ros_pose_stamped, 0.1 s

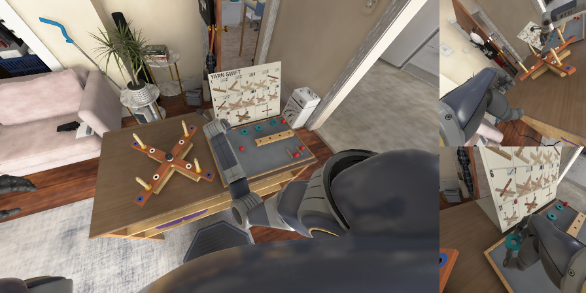R 586 -171 65, 34 20 -92, 50 -87 0, 21, tips 17 22 107, 17 71 108, 6 44 66, -10 42 58, -22 41 53. L 382 473 244, 26 -31 -91, -58 70 -41, 56, tips 15 -11 125, 21 -82 126, 4 -82 125, -13 -83 122, -27 -84 109. Base. Head -19 56. Camera 100 -21 670, 53 -18 -83, -32 -95 0
right_pose: {position: {x: 0.5858, y: -0.1707, z: 0.0647}, orientation: {x: -0.947, y: -0.253, z: -0.193, w: 0.052}}
right_gripper: {position: 0.0209}
right_thumb: {thumb_x: 0.0170, thumb_y: 0.0215, thumb_z: 0.1065}
right_index: {index_x: 0.0171, index_y: 0.0711, index_z: 0.1079}
right_middle: {middle_x: 0.0064, middle_y: 0.0438, middle_z: 0.0657}
right_ring: {ring_x: -0.0102, ring_y: 0.0418, ring_z: 0.0583}
right_little: {little_x: -0.0215, little_y: 0.0407, little_z: 0.0532}
left_pose: {position: {x: 0.3817, y: 0.4726, z: 0.2443}, orientation: {x: -0.332, y: 0.920, z: -0.197, w: 0.073}}
left_gripper: {position: 0.0562}
left_thumb: {thumb_x: 0.0150, thumb_y: -0.0110, thumb_z: 0.1247}
left_index: {index_x: 0.0211, index_y: -0.0824, index_z: 0.1257}
left_middle: {middle_x: 0.0042, middle_y: -0.0821, middle_z: 0.1252}
left_ring: {ring_x: -0.0126, ring_y: -0.0828, ring_z: 0.1218}
left_little: {little_x: -0.0270, little_y: -0.0843, little_z: 0.1090}
base: {forward: 0.0000, left: 0.0000, turn_left: 0.000}
head: {pan: -0.329, tilt: 0.976}

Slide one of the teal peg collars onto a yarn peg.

right_pose: {position: {x: 0.5858, y: -0.1631, z: 0.1235}, orientation: {x: -0.946, y: -0.257, z: -0.192, w: 0.053}}
right_gripper: {position: 0.0170}
right_thumb: {thumb_x: 0.0169, thumb_y: 0.0234, thumb_z: 0.1056}
right_index: {index_x: 0.0177, index_y: 0.0670, index_z: 0.1069}
right_middle: {middle_x: 0.0064, middle_y: 0.0438, middle_z: 0.0667}
right_ring: {ring_x: -0.0105, ring_y: 0.0424, ring_z: 0.0579}
right_little: {little_x: -0.0209, little_y: 0.0399, little_z: 0.0534}
left_pose: {position: {x: 0.3817, y: 0.4727, z: 0.2443}, orientation: {x: -0.332, y: 0.920, z: -0.197, w: 0.073}}
left_thumb: {thumb_x: 0.0149, thumb_y: -0.0111, thumb_z: 0.1247}
left_index: {index_x: 0.0211, index_y: -0.0827, index_z: 0.1256}
left_ring: {ring_x: -0.0126, ring_y: -0.0830, ring_z: 0.1218}
left_little: {little_x: -0.0270, little_y: -0.0845, little_z: 0.1090}
base: {forward: 0.0000, left: 0.0001, turn_left: 0.000}
head: {pan: -0.327, tilt: 0.975}
